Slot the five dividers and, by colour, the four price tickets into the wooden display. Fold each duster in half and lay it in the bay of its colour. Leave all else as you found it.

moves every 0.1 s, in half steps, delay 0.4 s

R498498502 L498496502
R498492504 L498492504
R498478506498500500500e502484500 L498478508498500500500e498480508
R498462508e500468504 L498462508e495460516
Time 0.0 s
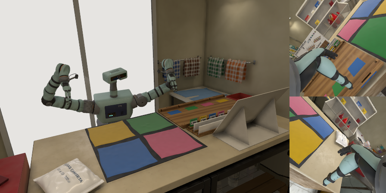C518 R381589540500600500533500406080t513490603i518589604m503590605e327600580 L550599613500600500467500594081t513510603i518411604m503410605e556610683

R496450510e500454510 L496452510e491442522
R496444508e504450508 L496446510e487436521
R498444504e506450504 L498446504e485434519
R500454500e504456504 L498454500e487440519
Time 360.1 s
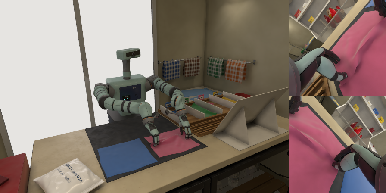C518 R511642488500600498538498408000t513535603i517547604m503547604e436597546 L556642508499600501462499593039t513487604i518435605m503435605e555605603

Li500505500m500505500
Lt500498500i500505500m500505500
Li500505500m500505500
L500502502i500505500m500505500
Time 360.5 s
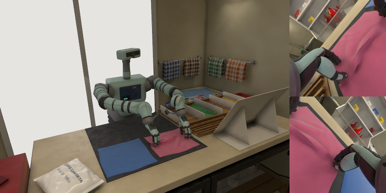C518 R511642489500600498538498408000t513535603i517547604m503547604e436597546 L555642508500600501462499593032t512486605i518442605m503441605e554605603

Li500506500m500506500
Li500506500m500506500
Li500506499m500506499
Li500506499m500502499
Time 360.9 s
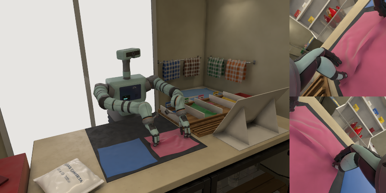C518 R511642488500600498538498408000t513535603i517547604m503547604e436597546 L555642508500600501462499593027t512487605i518448606m503446606e554605603

Li500506499
Li500504500
Li500504500
Li500504499
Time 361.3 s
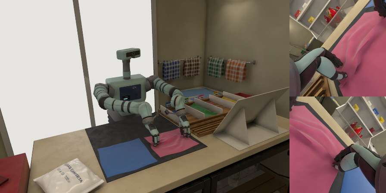C518 R511642488500600498538498408000t513535603i517547604m503547604e436597546 L555642508500600500462499593021t512486605i518455605m503450606e554605603

L500500504t501483497i499506497m501504498
Lt503470491i498513493m501509496
Lt504460483i497519488m501513494
hold
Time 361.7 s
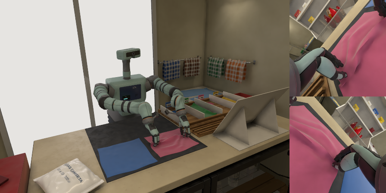C518 R511642488500600498538498408000t513535603i517547604m503547604e436597546 L555642508500600501462499593018t512485605i518460605m503450605e554605603

Lt505475487i497518489m500506498
Lm500506497
Lt507480489i497515489m500508497
Lt507478488i497515489m500509496
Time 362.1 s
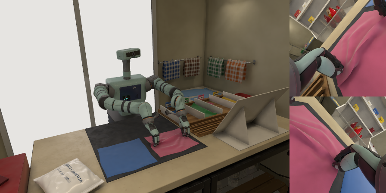C518 R511642488500600498538498408000t513535603i517547604m503547604e436597546 L556642508500600501462499593000t510466601i517465603m504460601e555605603

Lm500510496
Lt507478488i499511492m500510495
Lt507478488m501511495
Lt507477488
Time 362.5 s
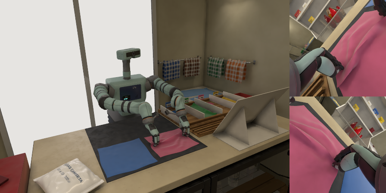C518 R511642488500600498538498408000t513535603i517547604m503547604e436597546 L556642508500600500462499593000t510463600i517469601m504459603e555605604

L500488502i497515489
L500476500t507478488i498515490m501510494
L500472500t505489495i500503498m500500498
L500474502t503514504i503479506m500485502
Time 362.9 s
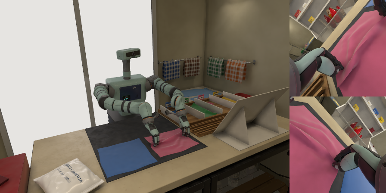C518 R511642488500600498538498408000t513535603i517547604m503547604e436597546 L556642508500600500462499593000t510462600i517468601m504459604e555605604

L498480506t502533504i502464505m500472502
L496486508t502535503i502462503m499474501
L498492510502500500500t502525501i500476500m500483500
L498494510i499488499m501489499
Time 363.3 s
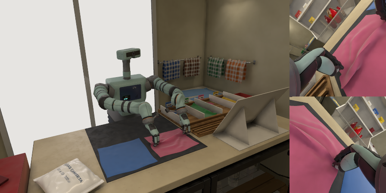C518 R511642488500600498538498408000t513535603i517547604m503547604e436597546 L556638507500600500462499593000t509461600i516466602m503457604e554603603

L496494510i499495499
L495494512
L497494512
L498494510
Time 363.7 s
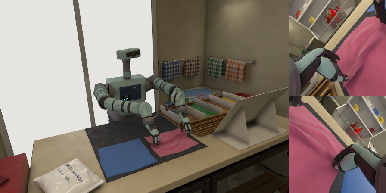C518 R511642488500600498538498408000t513535603i517547604m503547604e436597546 L556636508500600501462499593052t512494604i518429606m503430606e554602603

L496496508
L494498510
L496500510
L498500510502500500500
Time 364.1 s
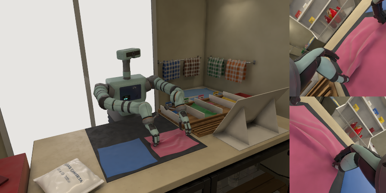C518 R511642488500600498538498408000t513535603i517547604m503547604e436597546 L555635510500600501462499593059t512497604i517425605m504425605e556602604

L498500510
L496500510
L496502510
L498502508
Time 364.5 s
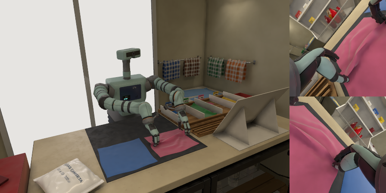C518 R511642488500600498538498408000t513535603i517547604m503547604e436597546 L554635511500600501462499593059t512497604i517425605m504425605e558603605

L498502506
L498504504
L498506504
L498510504
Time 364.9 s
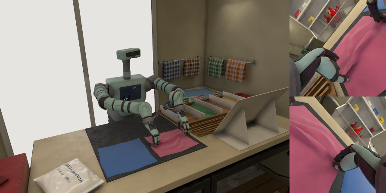C518 R511642488500600498538498408000t513535603i517547604m503547604e436597546 L554636513500600502462498593059t512497604i517425605m504425605e559604606

L498512504
L498512504
L500510502
L500510502
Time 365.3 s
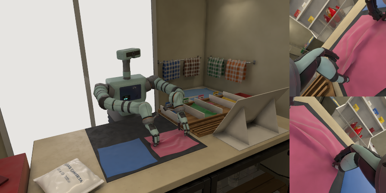C518 R511642488500600498538498408000t513535603i517547604m503547604e436597546 L554638513500600502462498593059t512497604i517425605m504425605e559605606

hold
L498500504
hold
Lm500501500
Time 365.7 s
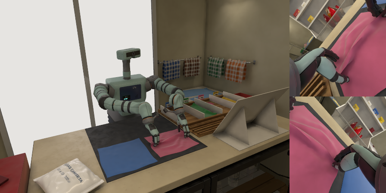C518 R511642488500600498538498408000t513535603i517547604m503547604e436597546 L554642513500600502462498593059t512497604i517425605m504425605e559607606

L500500504502500502500t500497500i500503500m500503500
Lt500494500i500505500m500505500
hold
L498500504t500495500i500505500
Lt500496500i500505500
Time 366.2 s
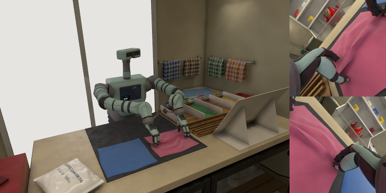C518 R511642488500600498538498408000t513535603i517547604m503547604e436597546 L554642513500600502462498593059t512497604i517425605m504424605e559607606

Lt500496500i500505500m500505500
Lt500496500i500505500m500500501
Lt500496500i500505500
Lt500496500i500505500
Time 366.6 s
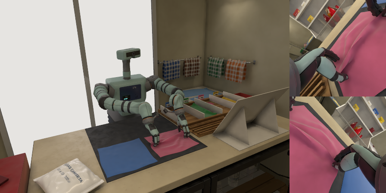C518 R511642488500600498538498408000t513535603i517547604m503547604e436597546 L554642513499600502462498593051t513491604i517429605m503425605e559607606

Li500505500
Lt500497500i500505500
Lt500497500i500505500
Lt500497500i500505500
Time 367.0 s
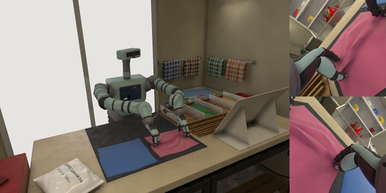C518 R511642488500600498538498408000t513535603i517547604m503547604e436597546 L553642513499600502462498593044t513486604i517435605m503425605e559607606

Lt500497500i500505500
Lt500497500i500505500
Lt500496500i500505500
Li500505500
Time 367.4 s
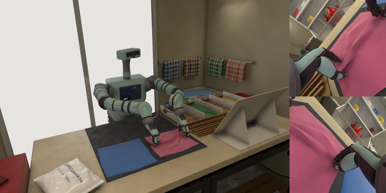C518 R511642488500600498538498408000t513535603i517547604m503547604e436597546 L553642513499600502462498593037t513483605i517441605m503425605e559607606

Lt500496500i500506500
Lt500496500i500506500
Lt500496500i500506500
Lt500497500i500506500
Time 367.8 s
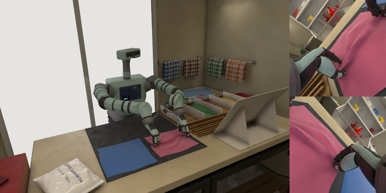C518 R511642488500600498538498408000t513535603i517547604m503547604e436597546 L553642513499600502462498593031t513479605i517446605m503425605e559607606

Lt500496500i500507500
Lt500496500i500507499
Lt499495500i500508498
Lt499495500
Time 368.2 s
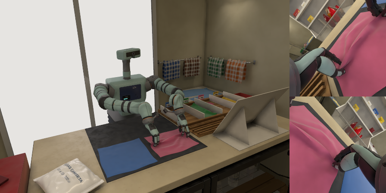C518 R511642488500600498538498408000t513535603i517547604m503547604e436597546 L553642513499600502462498593024t513475605i517453606m503425605e559607606

Lt500493499
Lt500494498m500501500
Lt501486496i499509497m500504500
Lt502480492i498513494m500507499
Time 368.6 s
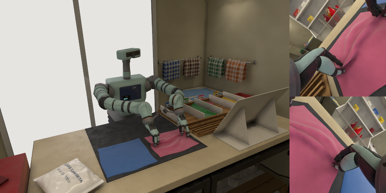C518 R511642488500600498538498408000t513535603i517547604m503547604e436597546 L553642513499600502462498593019t513473605i518458606m503425605e559607606

Lt502477491i498515493m500508499
hold
Lm500503500
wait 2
Lt503478492m500501500
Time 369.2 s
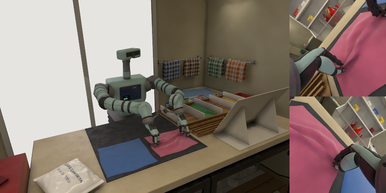C518 R511642488500600498538498408000t513535603i517547604m503547604e436597546 L554642513499600502462497592014t513471605i519459605m503431605e559607606

hold
hold
Lt503478491i498516492m500501500
hold
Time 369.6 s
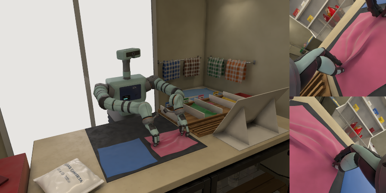C518 R511642488500600498538498408000t513535603i517547604m503547604e436597546 L553642513499600502462497592012t512471605i518458605m503433605e559607606

L500502504496500498500
L498502504490500496500
L498504504490500496500
L498504504490500496500t502480492i497516493
L498504504t501491496i499505497m500498500
Lt500512501i500483502m500493501
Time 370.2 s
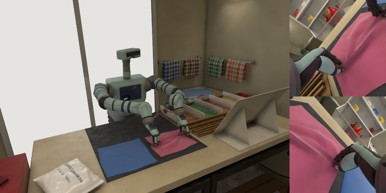C518 R511642488500600498538498408000t513535603i517547604m503547604e436597546 L554642513499600501462499592010t512469605i518458606m503435605e560607607

Lt500526500i500472501m500490501
L498504502t501529500i500468500
Lt501530499i498474497
Lt501527497i499484496
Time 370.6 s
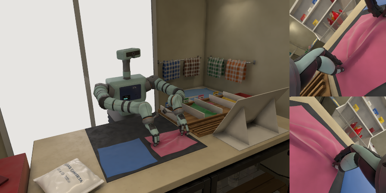C518 R511642489500600498538498408000t513535603i517547604m503547604e436597546 L554641513503600494462506592010t512469605i519458605m503434605e562609609

Lt501525497i500495499
Lt501522496
Lt501517497
hold
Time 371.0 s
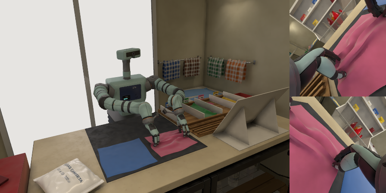C518 R511642488500600498538498408000t513535603i517547604m503547604e436597546 L554642513503600494462506592046t512485605i518429606m503425606e562609609

Lt500497501i500503500m500502499
Lt500486502i499507500m500504499
Lt500477501i499511499m500506499
L498504504t500480500m500505500
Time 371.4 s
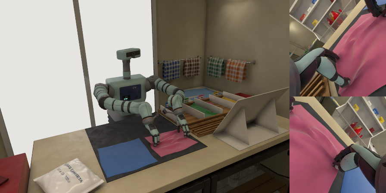C518 R511642488500600498538498408000t513535603i517547604m503547604e436597546 L554642513502600495462506592065t513502603i518426605m503424606e562609609

Lt500486500i500504500
Lm500504500
Lt500494499
Lt500495499i500499500
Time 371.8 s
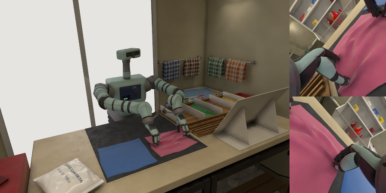C518 R511642489500600498538498408000t513535603i517547604m503547604e436597546 L553642513502600495462506592055t513498605i517433605m503428605e562609609

hold
L500504502t500495500
hold
Lt500496500
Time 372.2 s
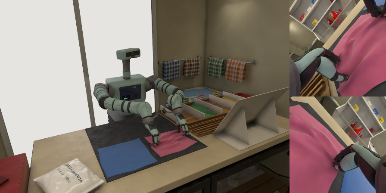C518 R511642489500600498538498408000t513535603i517547604m503547604e436597546 L553642514502600495462505592045t513492605i517437605m503432605e562609609

hold
Li500499500
Lt500497500
hold
L500504502i500499500
L500504504
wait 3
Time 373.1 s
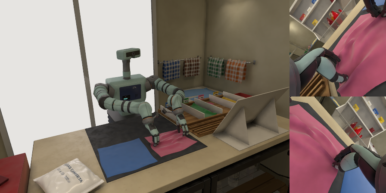C518 R511642489500600498538498408000t513535603i517547604m503547604e436597546 L553642513502600495462505592046t512493604i517437605m503432605e562609609

L500502504498500500500
L498502508
L498502510e508500506
L498502510498500500500e508498504
L495502512
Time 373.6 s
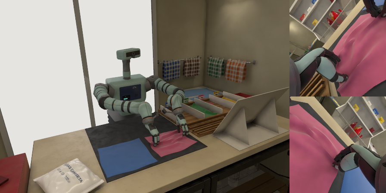C518 R511642488500600498538498408000t513535603i517547604m503547604e436597546 L553642514502600495462506592045t512492604i517437605m503432605e563609609

L493502514t500501500m500502500
L493502516t500502501i500501501
L493502516m500502501
L491502518t500504501i500502500m500502501
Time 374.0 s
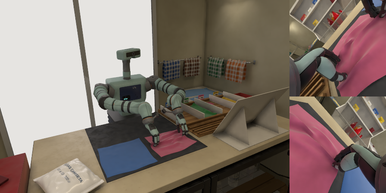C518 R511642488500600498538498408000t513535603i517547604m503547604e436597546 L552642515502600494462506592040t512487604i517436605m503433605e564609610

L491502518t500504501i500503500m500503501
L493502516m500503500
L493502516t500505501i500502500m500503500
L493500514t500504501i500503500m500503500
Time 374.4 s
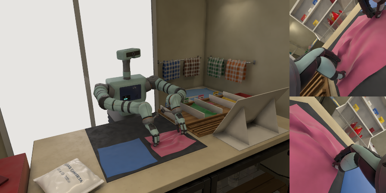C518 R511642488500600498538498408000t513535603i517547604m503547604e436597546 L551642518502600494462507592033t512481604i517437606m503434605e566609612

L495500512m500503500
L496502510t500504501
L496502510t500503501i500502500m500503500
hold
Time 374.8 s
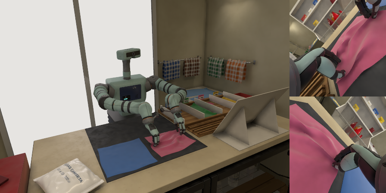C518 R511642488500600498538498408000t513535603i517547604m503547604e436597546 L550642520502600493462507592028t513479604i517440606m503437606e568610613

Lt500504501i500502500m500504500
Lm500504499
Lt500503501i500502500
Lm500504499
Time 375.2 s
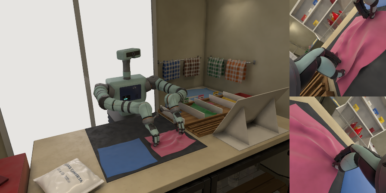C518 R511642488500600498538498408000t513535603i517547604m503547604e436597546 L549642521502600493462507592024t513477604i517442606m503439606e569610614

L498500504
L500492504t500503501i501502500m500503500
L500482502502500500500
L500474500506500502500t500501500m500502500
L500472498508500502500t500499500i500502500m500502500
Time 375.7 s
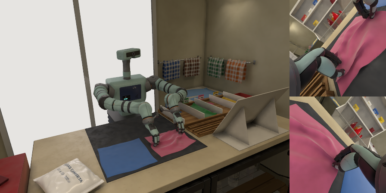C518 R511642488500600498538498408000t513535603i517547604m503547604e436597546 L549642522502600493462507592020t513476604i517445606m503442605e569610614

L505470486512500505500t500503500i500493500m500495500
L511472474516500507500t500509500i500487500m500489500
L516478465518500507500t500514500i500483500m500484500
L518488459518500507500t500516500i500483500m500484500
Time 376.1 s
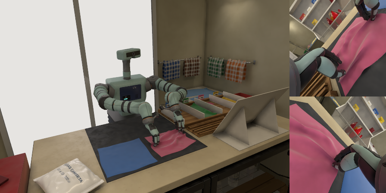C518 R511642488500600498538498408000t513535603i517547604m503547604e436597546 L549638521501600497462504592020t513478605i518447606m503445605e568608613

L520494459514500505500
L515498469510500502500
L507500488
hold
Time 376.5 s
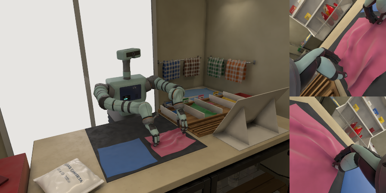C518 R511642488500600498538498408000t513535603i517547604m503547604e436597546 L553634515496599509462490592043t513488605i518433606m503432605e560602606

hold
hold
hold
hold
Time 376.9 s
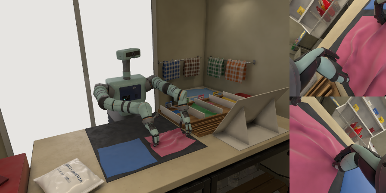C518 R511642488501600499538498408000t513535603i517547604m503547604e436597546 L555634509493598516463482591060t512497605i518424606m503425605e541594597

L498494506496500498500t500495500i500502500m500505500
L500494506494500498500
L502496506492500498500i500502500m500505500
L502496504492500498500t500496500i500503500m500505500
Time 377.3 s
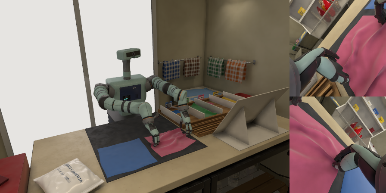C518 R511642488500600498538498408000t513535603i517547604m503547604e435597546 L555634509493599516463483591060t512497605i518424606m503425605e541594597

L502494502490500496500t500496500m500505500
L502494502488500495500t500496500m500505500
L500496502488500495500t500496500i500503500m500505500
L502496500486500495500t500496500m500505500
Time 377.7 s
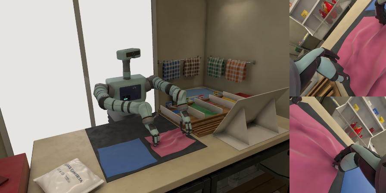C518 R511642488500600498538498408000t513535603i517547604m503547604e435597546 L556634509495599511462488592052t513493605i518426606m503430605e546596599

L504496496484500495500t500496500i500503500m500505500
L504496496484500495500t500496500i500504500m500505500
L504498494484500493500t500496500m500505500
L504500492482500493500t500496500i500505500m500505500
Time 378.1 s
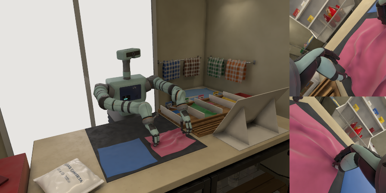C518 R511642488500600498538498408000t513535603i517547604m503547604e435597546 L556633508500600503462497592043t513488605i518429606m503436605e552599602

L506500492482500493500t500496500i500506500m500505500
L506500490482500493500t500496500i500506500m500505500
L506502490482500493500t500495500i500507500m500506500
L506504490484500493500t500495500i500507500m500506500
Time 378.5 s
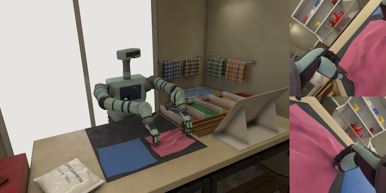C518 R511642488500600498538498408000t513535603i517547604m503547604e435597546 L558633505504599490462511592033t513484605i518433606m503442605e557601604

L504502490484500495500t500495500i500507500m500506500
L504502492486500495500t500495500i500508500m500506500
L506504494488500495500t500495500i500507500m500506500
L504506494488500495500t500495500i500508500m500505500
